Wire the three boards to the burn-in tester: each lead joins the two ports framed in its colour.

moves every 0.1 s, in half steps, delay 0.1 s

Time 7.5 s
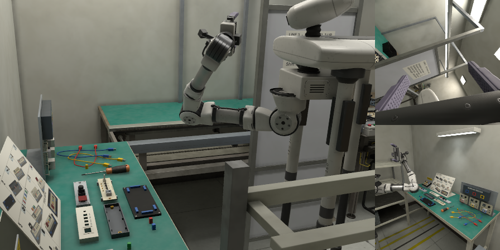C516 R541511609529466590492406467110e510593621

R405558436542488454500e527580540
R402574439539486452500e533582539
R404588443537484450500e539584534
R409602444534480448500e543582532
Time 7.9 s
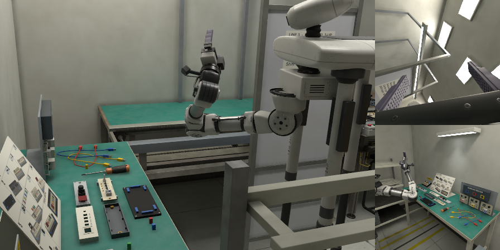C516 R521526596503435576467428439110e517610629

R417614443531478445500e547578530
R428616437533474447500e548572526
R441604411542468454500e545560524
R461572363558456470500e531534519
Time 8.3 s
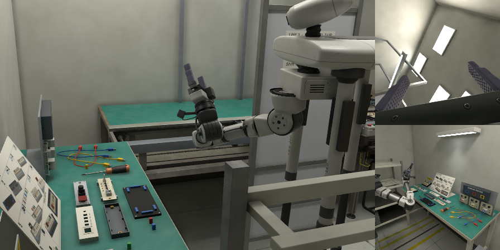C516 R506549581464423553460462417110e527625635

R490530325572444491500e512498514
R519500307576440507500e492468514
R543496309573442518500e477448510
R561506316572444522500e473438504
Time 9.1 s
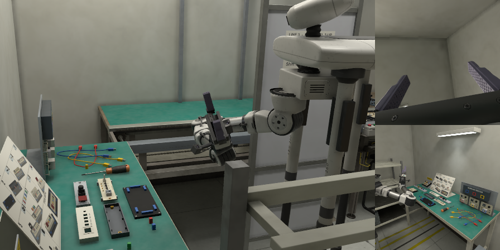C516 R525563510482426435527560424110e521609637

R585612394576456515500e480428496
R579626418577460513500e482426493
R576636441577462513500e485430490
R567642464575466512500e486430489
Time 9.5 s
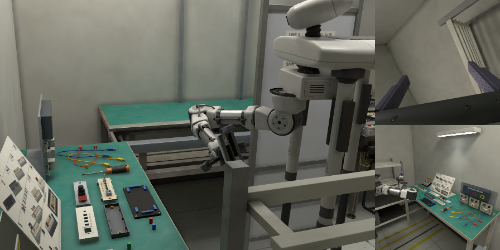C516 R542589492512470405535590476110e517595635

R558642485575470512500e485430483
R549638503573474515500e488436480
R542630518569476517500e487438472
R533618529565478519500e488438464
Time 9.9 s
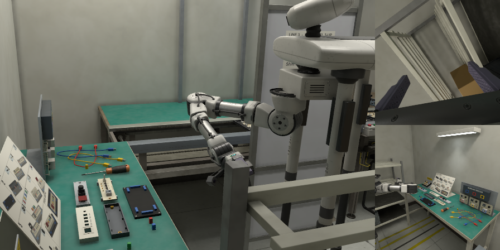C516 R553619492531522408525592530110e515583631

R525602533561478523500e485440457
R517582529556476530500e484444443
R512560520548472536500e481444434
R509538508539468541500e482448424
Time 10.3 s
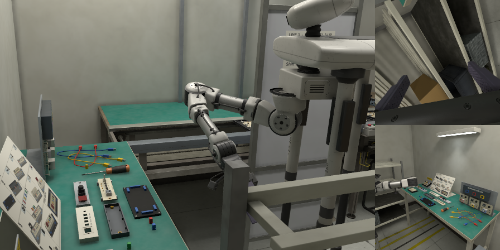C516 R557637498536562431498575566110e511571621

R508516493530466545500e485448413
R507498482523468544500e489454412
R504488475517470542500e493462420
R500484474513472541500e498468426
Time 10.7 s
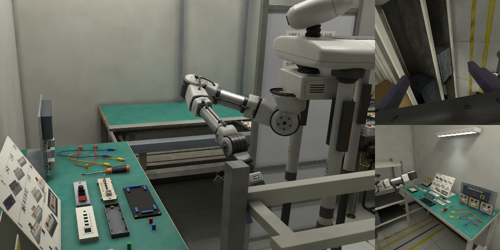C516 R558638495526583451460555573110e509561603

R494486479514476540500e501472432
R487490487515484535500e504476441
R479492494516490531500e505484450
R474496500516494528500e503488461
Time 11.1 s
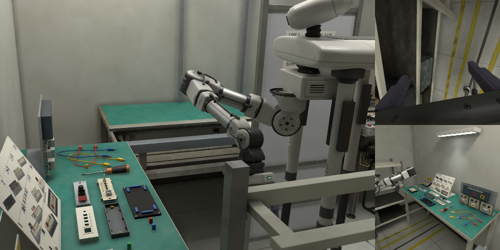C516 R556635492508593463438534571110e510556590

R469498506516498525500e503490471
R468500511514500521500e504492480
R468498511512502520500e504494483
R471498510512504517500e503496484
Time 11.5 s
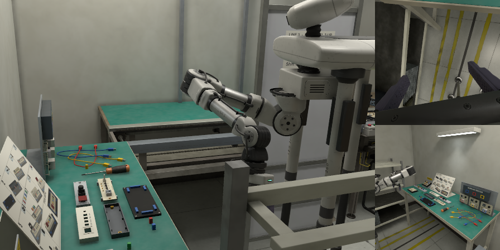C516 R549635493493596473434516573110e510555585

R474498510512504514500e501498486
R477500510510502513500e502498488
R481500511507502511500e502498491
R485498509505502509500e502498494
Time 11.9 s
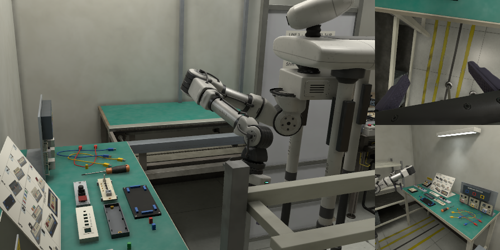C516 R544635495483596479434504575110e511554583

R491498505505502507500e501500493
R493498502
R496500502502500501500
hold
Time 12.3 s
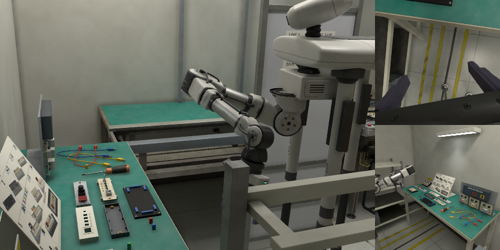C516 R542634496479596482435500576110e511554583

R500500500
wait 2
B501500499
B506500493
B515500483
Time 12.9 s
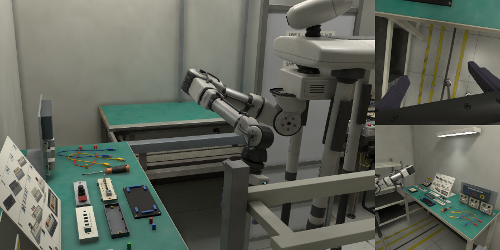C516 R542634496479596482435500576110e510554583

B525500471
B534500461
B541499453
B548499445
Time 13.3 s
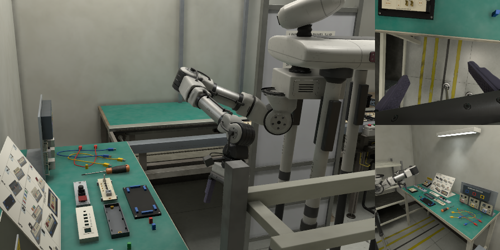C516 R522634506477596484442500581110e496554597

B554498437
B560498431
B564497427
B567497423
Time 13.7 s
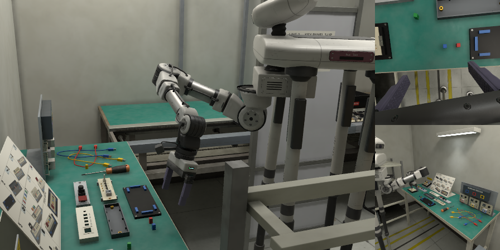C516 R483634530475596488458500591110e474554626

B568496421
B569496420
B568497421
B566497423
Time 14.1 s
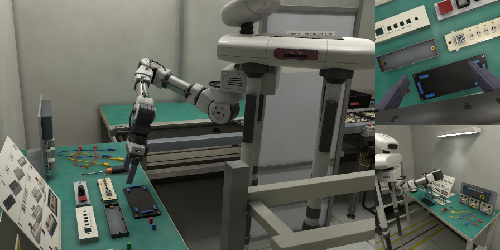C516 R443634570473596495480500598110e456554666

B563497427
B559497432
B553498438
B547499446
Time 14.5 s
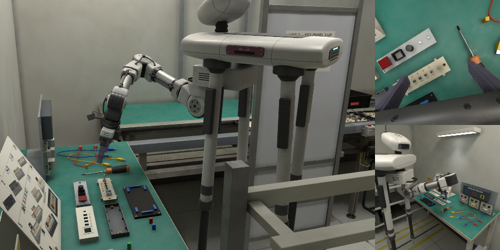C516 R415634614473596500501500600110e449554703

B539500454
B531500464
B523500473
B514500484
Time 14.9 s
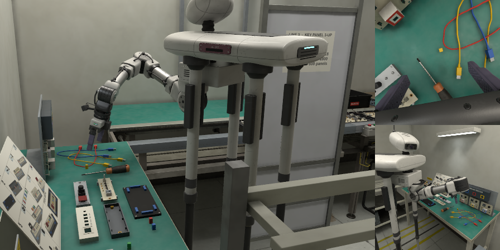C516 R403634642473596504514500599110e448554724

hold
hold
R500500497500500500460 B500500500
R493514497500498500460e489528504
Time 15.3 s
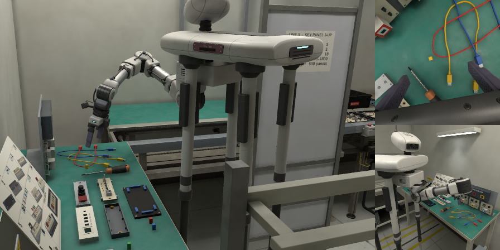C516 R402634646473596504516500599110e448554726

R485530493500498500460e476554501
R477550484500496500500
R470562476500494500460
R472556480500494500460
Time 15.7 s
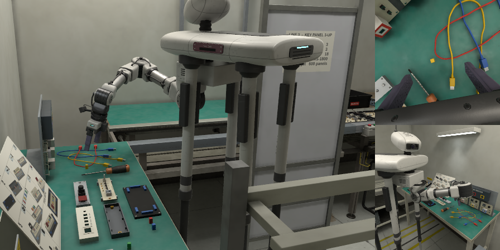C516 R398642644473596503514500599084e442565724

R480540486500496500460
R491520492499498502461
hold
hold
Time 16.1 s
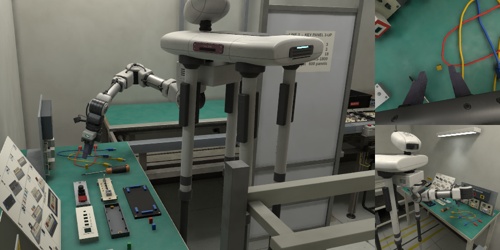C516 R395649641473596502511501599027e439569722

hold
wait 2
R499510502
R500522503500496500500
R500534503500494500500e497510497
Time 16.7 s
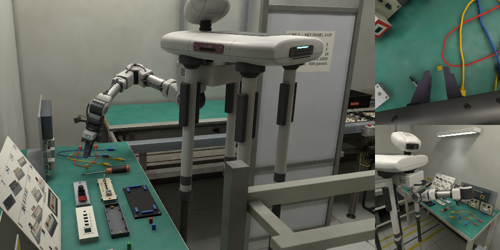C516 R395650641473596502511501599024e439571723

R502542501500492500500e496518499
R500540500e494522498
R500536500500498500500e494520498
R500524500
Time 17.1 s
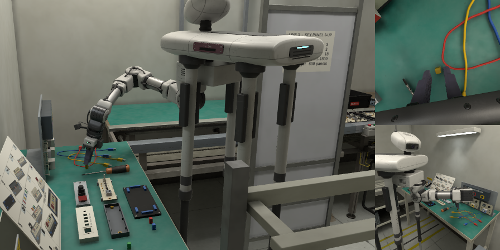C516 R395659642473596501507501600024e438574722

R500514500
hold
hold
R500500500
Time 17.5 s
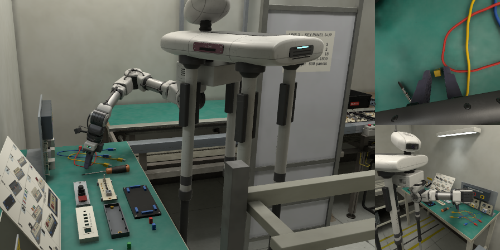C516 R395661642473596501507501600024e437575722

hold
R500500500500500500496
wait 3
R500500500500500500496
hold
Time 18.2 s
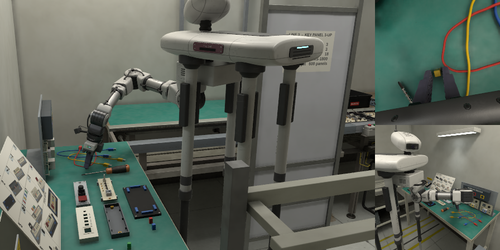C516 R395661642473596501507501600016e437575722

R500500500500500500496
hold
R500500500500500500497
hold
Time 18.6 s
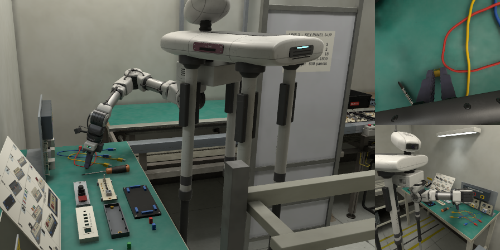C516 R395661642473596501507501600010e437575722

hold
R500494500
R500484500500500500497
R498474493
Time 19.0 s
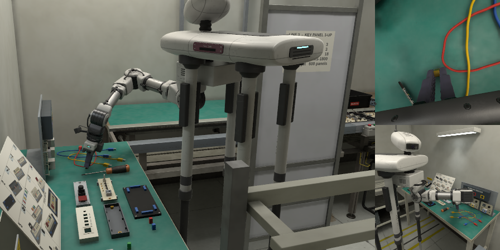C516 R395660642473596501507501600010e438575722

R495468481
R487474459
R481484438e461494443
R474494420e452500428
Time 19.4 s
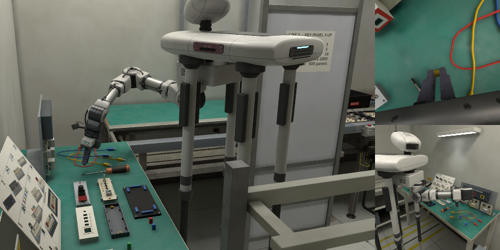C516 R392655634473596501507500600010e433573716

R472498411e452508423
R472500408e454514417
R473500409e460514416
R475502413e465514416
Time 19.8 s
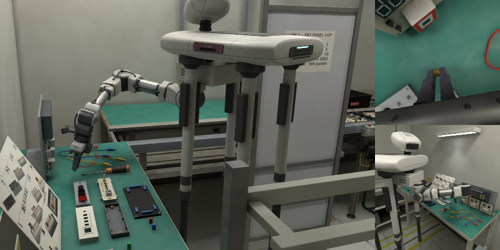C516 R387654615473596502507500600010e424575699

R476506419e472516421
R482516439
R487526462
R494528482
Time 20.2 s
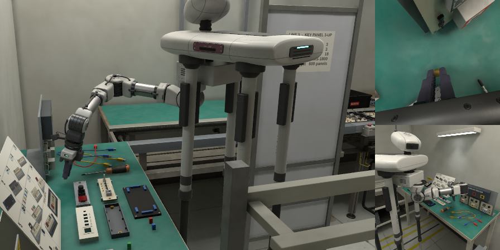C516 R383658601473596502507500600010e420579686

R498524493
R500516500500500500500
R500508500
hold
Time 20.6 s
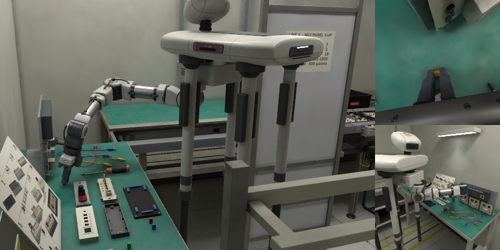C516 R383661600473596502507500600010e419582684

R500502500
hold
hold
R500500500500500500515
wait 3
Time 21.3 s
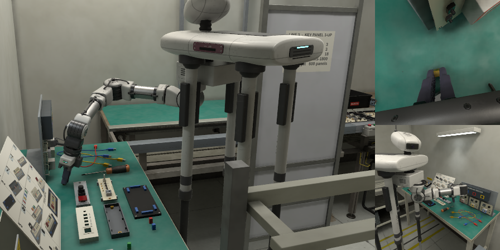C516 R383662600473596502507500600018e419582684

hold
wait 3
R500490500
R500480503500498500500
R502468504500494500500e504476508
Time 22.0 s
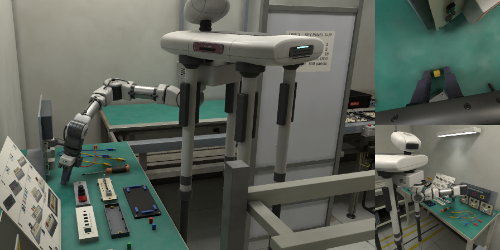C516 R383660600473596501506500600025e419581685

R505460509500486500500
R512462517499466502500
R516470528500448503500
R521476535500434503500e526482570
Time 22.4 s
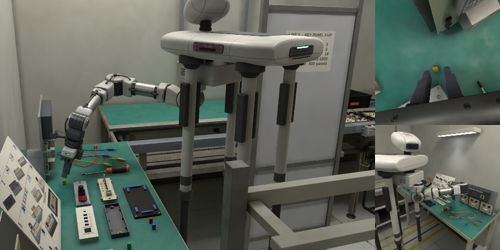C516 R384653603472596496489501599025e422576693

R524480537499428502500e533482578
R527482540499426502500e535494577
R527482540499424502500e538500577
R529482541497424503500e540504571
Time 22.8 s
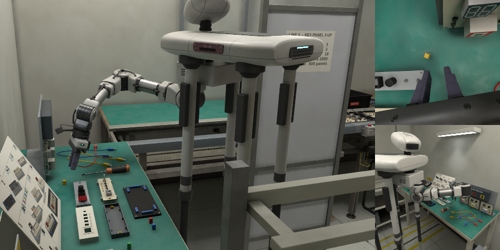C516 R390648611476595482441500580025e429574709

R529482541497424503500e541508567
R530484542497424500500e539518560
R530486542497424500500e537522553
R530492542497422500500e533524545
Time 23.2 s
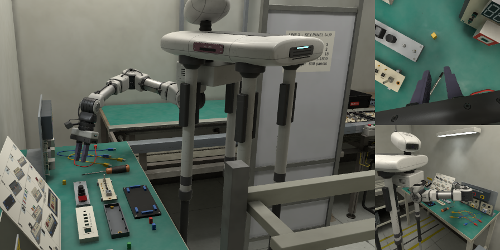C516 R396645620488595470407500538025e437577722

R532502544497422500500e528528535
R532508546497424500500
R532512546497424500500
R531514548497424500500
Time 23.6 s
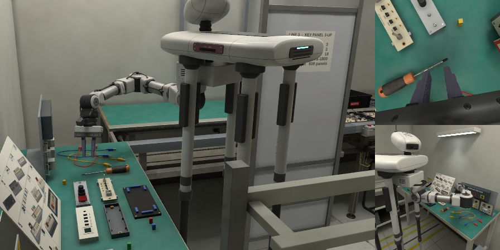C516 R402645630506594466401500483025e443584729

R531514548498422499500e510520513
R532514549498422499500e507512508
R532514549498424499500e505516504
R529514549498428499500e503512503
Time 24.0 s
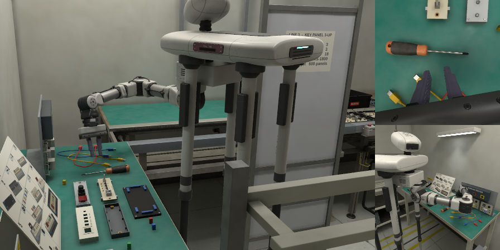C516 R409648640524593473426500433025e445589731

R526512547498432499500e502502501
R520510536500448497500
R512504523501466498500
R507504511500484500500
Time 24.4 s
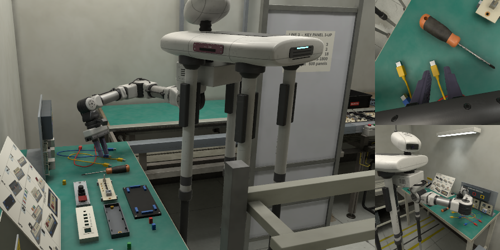C516 R414650649535593485460500408025e445589732

hold
R500500500500500500500
hold
hold
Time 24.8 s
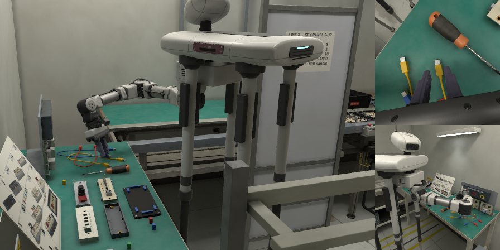C516 R414651650535593486465500406025e445590732

hold
R499510502
R499520502500498500500
R499532502
R498540499500498500500
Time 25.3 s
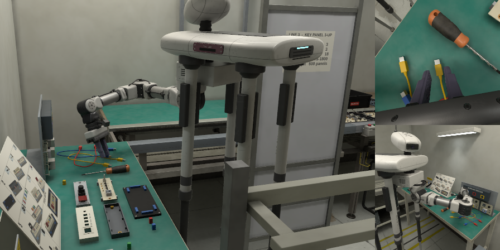C516 R414653650535593487465500406025e445592731

R500540500500498500500
R500532500e497512495
R500522500e500502500
R500514500
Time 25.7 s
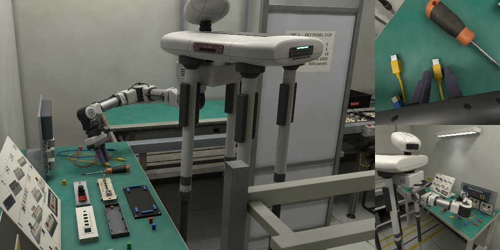C516 R414661650536593487466500406025e445595731

hold
R500502500
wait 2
R500502500
R500504500500500500475
